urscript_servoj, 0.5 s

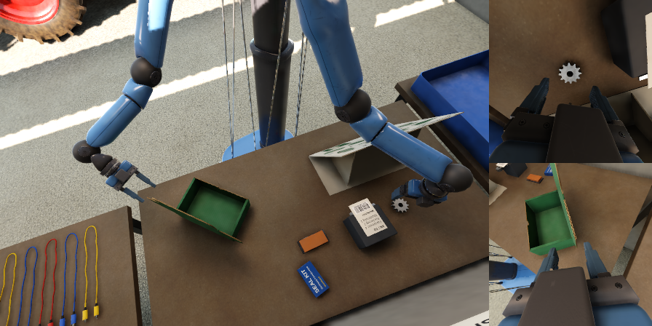R joints 2 35 50 48 -89 -96, 630 -65 988, -2 75 -67, 100 2 0, 52. L joints 82 26 59 -3 -87 -65, 139 710 877, -6 -2 -100, 28 -96 0, 81. Torso joints 811. Base. Camera 617 442 1717, -32 -33 -89, -55 83 -11
servoj([0.0279, 0.6192, 0.8669, 0.8405, -1.5527, -1.6686]) # right
rq_move(114) # right
servoj([1.4274, 0.4504, 1.0342, -0.0540, -1.5113, -1.1356]) # left
rq_move(36) # left
set_torso([0.811])
set_base([0.000, 0.000, 0.0000])

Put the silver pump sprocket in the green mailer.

servoj([0.0288, 0.6197, 0.8655, 0.8411, -1.5531, -1.6699]) # right
servoj([1.4280, 0.5253, 0.7516, -0.0438, -1.2955, -1.1280]) # left
rq_move(44) # left
set_base([0.000, 0.000, 0.0002])
